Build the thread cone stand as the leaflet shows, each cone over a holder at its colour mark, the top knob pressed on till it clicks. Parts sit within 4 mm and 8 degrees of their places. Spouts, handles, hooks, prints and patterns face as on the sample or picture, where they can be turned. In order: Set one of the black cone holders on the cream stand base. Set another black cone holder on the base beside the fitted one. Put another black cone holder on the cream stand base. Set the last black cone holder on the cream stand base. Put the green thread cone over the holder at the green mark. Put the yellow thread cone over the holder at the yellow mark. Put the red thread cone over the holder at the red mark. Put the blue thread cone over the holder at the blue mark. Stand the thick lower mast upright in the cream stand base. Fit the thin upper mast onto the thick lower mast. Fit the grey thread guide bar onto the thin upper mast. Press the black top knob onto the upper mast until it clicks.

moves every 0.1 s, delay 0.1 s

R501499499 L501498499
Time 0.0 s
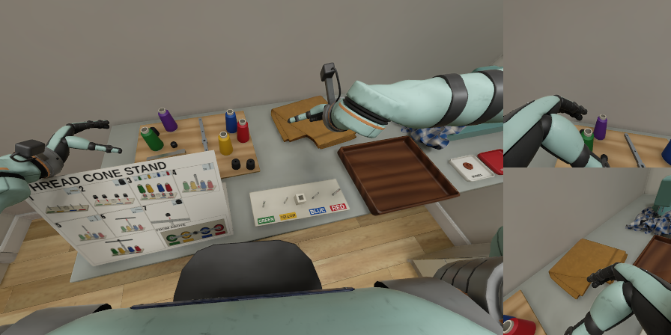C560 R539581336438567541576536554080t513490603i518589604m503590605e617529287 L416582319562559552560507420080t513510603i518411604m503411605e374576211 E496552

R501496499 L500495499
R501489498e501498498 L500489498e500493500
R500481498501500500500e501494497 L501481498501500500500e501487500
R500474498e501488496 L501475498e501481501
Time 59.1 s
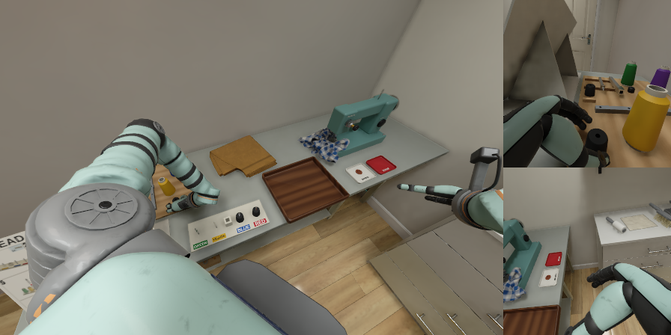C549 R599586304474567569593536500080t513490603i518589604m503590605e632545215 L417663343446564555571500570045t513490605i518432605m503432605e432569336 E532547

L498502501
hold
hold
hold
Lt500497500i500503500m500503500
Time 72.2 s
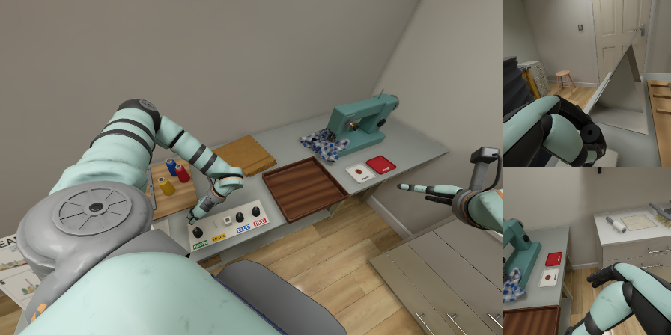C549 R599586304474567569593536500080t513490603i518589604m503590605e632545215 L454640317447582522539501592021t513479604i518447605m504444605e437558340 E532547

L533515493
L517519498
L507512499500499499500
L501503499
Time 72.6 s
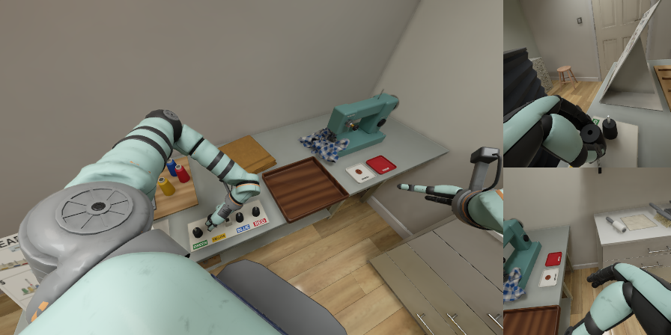C549 R599587304474567569593536500080t513490603i518589604m503590605e632545215 L464647315449584521539500592021t513479604i518447605m504444605e444565340 E532547

hold
hold
hold
hold
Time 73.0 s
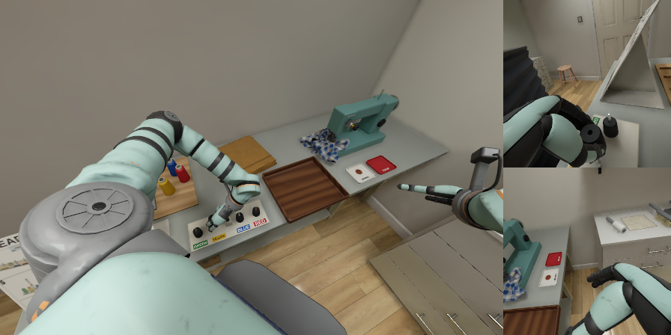C549 R599586304474567569593536500080t513490603i518589604m503590605e632545215 L464647315450584521539500592021t513479604i518447605m504444605e445565341 E532547

hold
hold
L499499500
hold
L499499499
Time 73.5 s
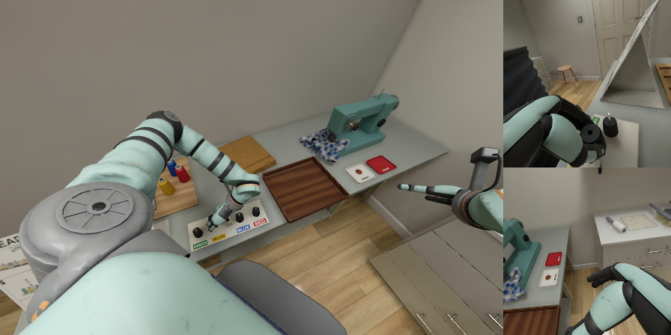C549 R599586304474567569593536500080t513490603i518589604m503590605e632545215 L464647315450584521539500592021t513479604i518447605m504444605e444565341 E532547

L499499499
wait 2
L499501500498500498500
L498503501497500496500
L499503500
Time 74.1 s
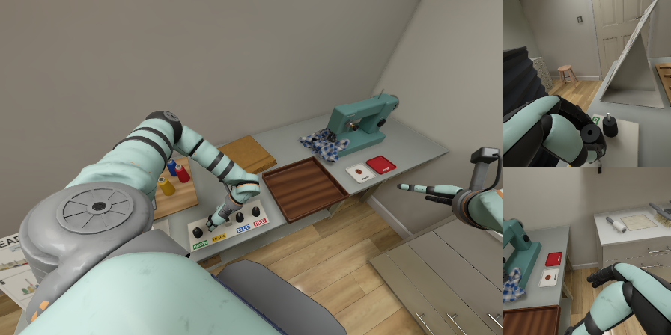C549 R599586304474567569593536500080t513490603i518589604m503590605e632545215 L464648315452585519539501592021t513479604i518447605m504444605e443565340 E532547

L499502499t502482495
L499502499
L500502499
L500503499
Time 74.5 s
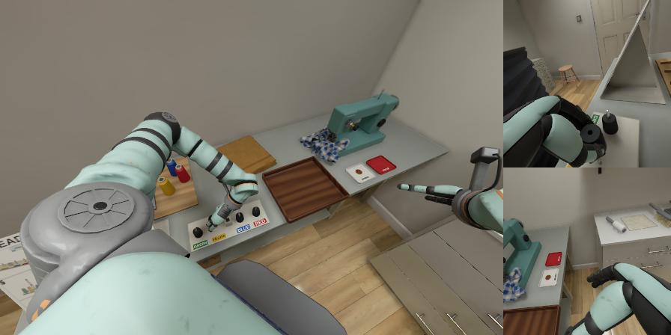C549 R599586304474567569593536500080t513490603i518589604m503590605e632545215 L464649315453586519539501592021t513479604i518447605m504444605e443566340 E532547

L499503499t501487497i499507498m500506498
L499501499
hold
hold
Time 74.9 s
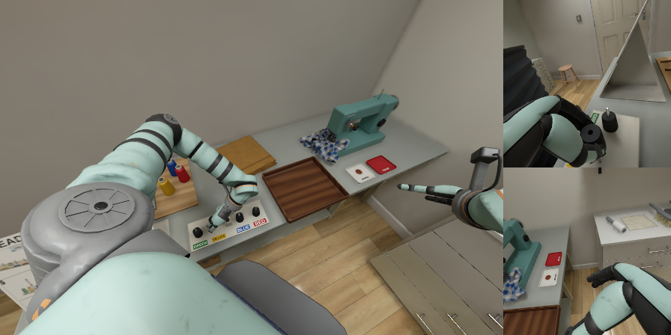C549 R599586304474567569593536500080t513490603i518589604m503590605e632545215 L463651315453586519539501592022t513480604i517447605m503444605e443567340 E532547

L500507499
L500515499
L500517499
L500517499
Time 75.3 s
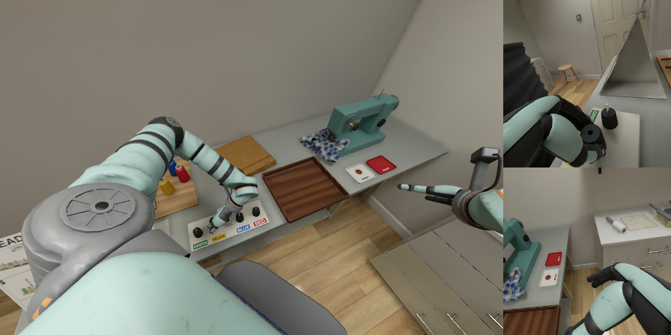C549 R599586304474567569593536500080t513490603i518589604m503590605e632545215 L464655315453586519539501592022t513480604i517447605m503444605e445571339 E532547

L499516500
L499513499
L500507499
hold
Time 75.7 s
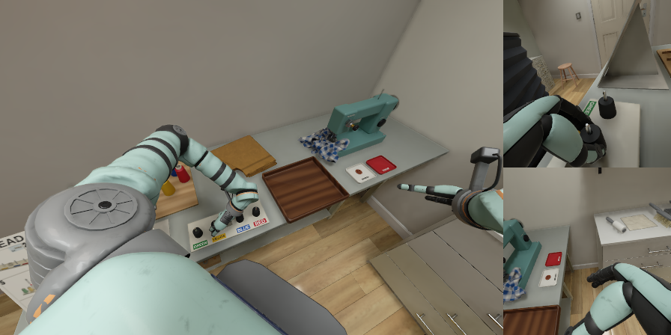C549 R599586304474567569593536500080t513490603i518589604m503590605e632545215 L464662315453586519539501592022t513480604i517447605m503444605e446575338 E532547

hold
Lt501485496i500509497
Lt500490498i500506498m500504499
Lt500497500i500502500m500501500
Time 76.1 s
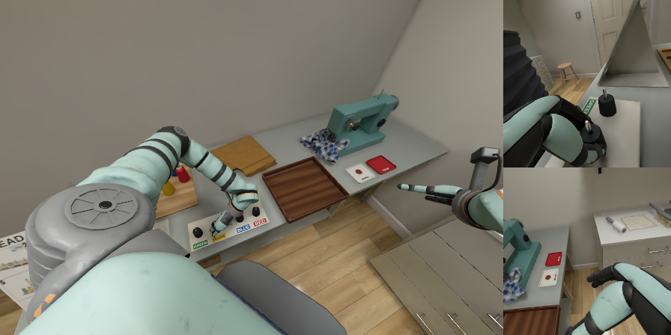C549 R599586304474567569593536500080t513490603i518589604m503590605e632545215 L464662315453586519539501592022t513480604i518446605m503444605e446575338 E532547

L499498499t500501500i500499500m500499500
L499497499t500501500i500499500m500499500
L500495499t500501500i500498500m500498500
L502486499t500502500i500497500m500497500
L501476500t500505500i499492500m500494500
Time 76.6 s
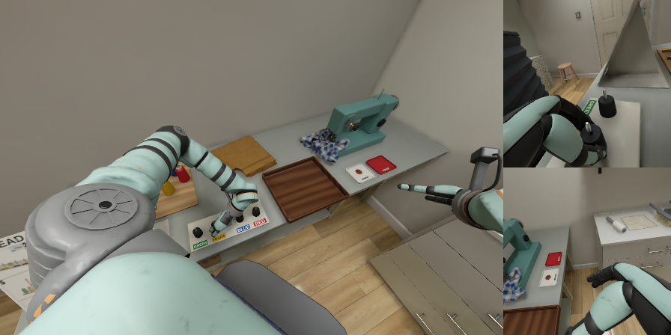C549 R599586304474567569593536500080t513490603i518589604m503590605e632545215 L464659315453586519539501592027t513482605i518444605m503442606e446573339 E532547

L489468507501495505500t500510500i500488500m500489500
L474465515501490510500t500514500i500484500m500485500
L461469521502487513500t500517500i500482500m500482500
L452475523503485515500t500512500i500486500
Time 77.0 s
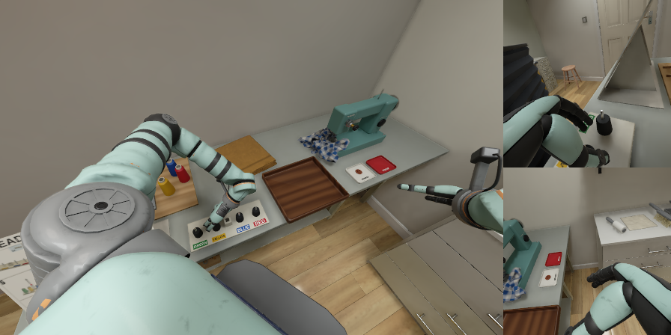C549 R599586304474567569593536500080t513490603i518589604m503590605e632545215 L457647320444581515530503595050t513493605i518430606m503430606e438562340 E532547

L448481523503485517500
L446486522502486517500
L445489521502487517500
L444491520501488517500
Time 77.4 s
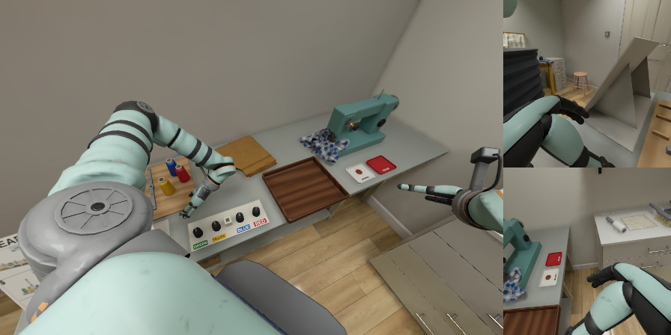C549 R599586304474567569593536500080t513490603i518589604m503590605e632545215 L430639331422563501504504600070t513502605i518419606m503420606e429556337 E532547

L443493518501491516500
L442494517501494515500
L441495516500497512500
L441495515500500510500
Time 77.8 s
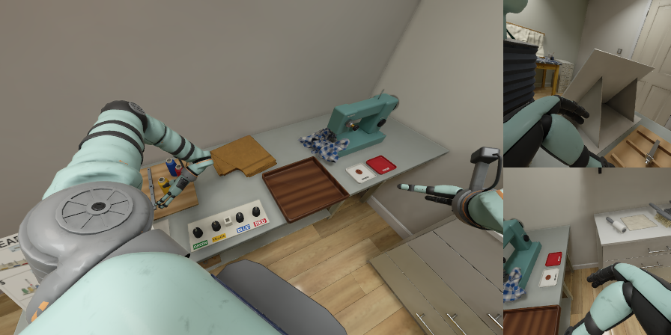C549 R599586304474567569593536500080t513490603i518589604m503590605e632545215 L408636337412546492493503600070t513503605i518419606m503419606e425557336 E532547

L440496513500504507500
L440496511499507504500
L440496510499511501500e480503489
L440497509500514498500e476499486
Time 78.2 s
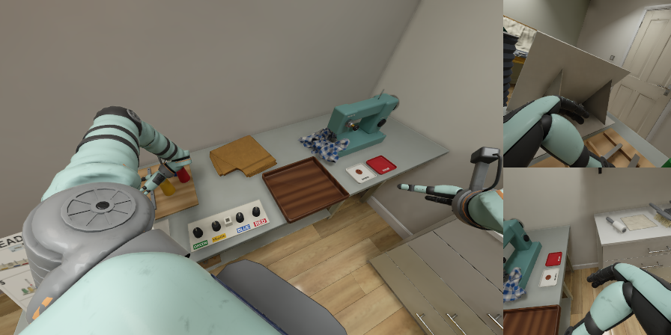C549 R599586304474567569593536500080t513490603i518589604m503590605e632545215 L379635344408539499501504600070t513503605i518419605m503419606e419558332 E532547

L438497506500516494500e476493486
L439498504500518492500e476489484
L442500502500518491500e475491482
L447501501500517491500
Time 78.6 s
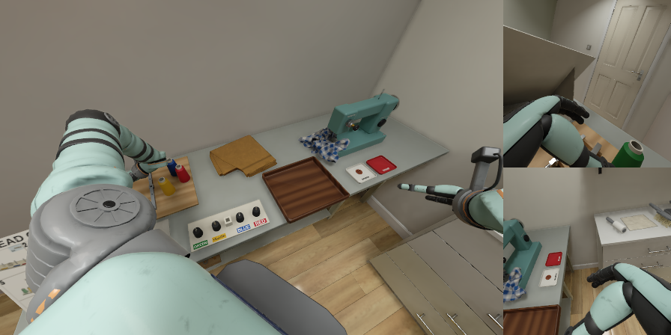C549 R599586304474567569593536500080t513490603i518589604m503590605e632545215 L353635347415549520525503597070t513503605i518419605m503419606e409555326 E532547

L459505500501514492500
L474508500501510494500
L487506499500506497500
hold
